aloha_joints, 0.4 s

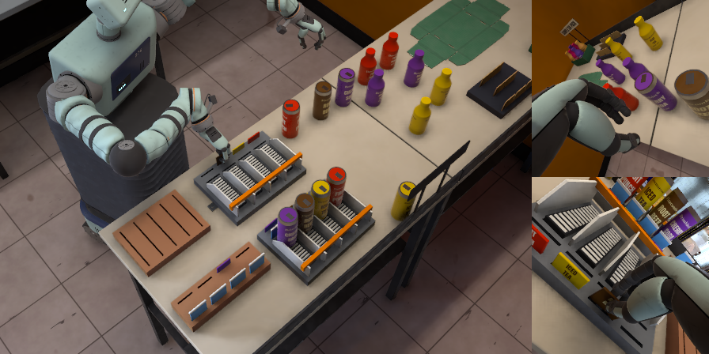R joints 104 45 -86 122 94 -114 156, 473 -53 55, 4 1 -100, 96 -28 3, 0, tips 13 34 104, 19 45 104, 3 45 103. L joints 119 87 -92 108 107 -100 110, 549 342 214, 1 0 -100, -83 -56 0, 23, tips 13 -22 104, 20 -57 105, 5 -57 105. Torso joints 178. Base. Camera 1129 -915 1511, -29 49 -82, 86 51 0
[2.085, 1.527, -1.599, 1.880, 1.873, -1.749, 1.925, 0.28, 0.013, -0.022, 0.104, 0.020, -0.057, 0.105, 0.005, -0.057, 0.105, 1.813, 0.781, -1.506, 2.136, 1.641, -1.989, 2.728, 0.00, 0.013, 0.034, 0.104, 0.019, 0.045, 0.104, 0.003, 0.045, 0.103, 0.178, 0.000, 0.000, 0.000]

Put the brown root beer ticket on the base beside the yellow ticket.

[2.088, 1.529, -1.598, 1.881, 1.876, -1.753, 1.925, 0.28, 0.012, -0.021, 0.104, 0.020, -0.057, 0.105, 0.005, -0.057, 0.105, 1.820, 0.783, -1.509, 2.141, 1.644, -1.989, 2.733, 0.00, 0.013, 0.044, 0.100, 0.018, 0.040, 0.102, 0.004, 0.041, 0.101, 0.177, 0.000, 0.000, 0.000]
